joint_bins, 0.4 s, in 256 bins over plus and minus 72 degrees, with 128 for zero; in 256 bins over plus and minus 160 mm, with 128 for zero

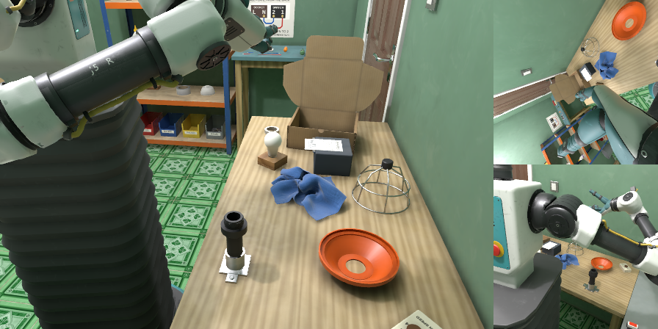R joints 11 67 114 -61 51 -77, 418 -179 516, 20 95 24, 54 9 -83, 96, tips 15 -12 123, 23 106 124, 6 106 125, -10 40 66, -21 39 60. Torso joints 448. Base. Camera 369 -822 574, 5 87 -49, 100 -6 -1

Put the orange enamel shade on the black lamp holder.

122 119 120 157 109 171 255 128 128 128 128 128 128 128 128 128 128 128 128 128 128 128 128 128 128 128
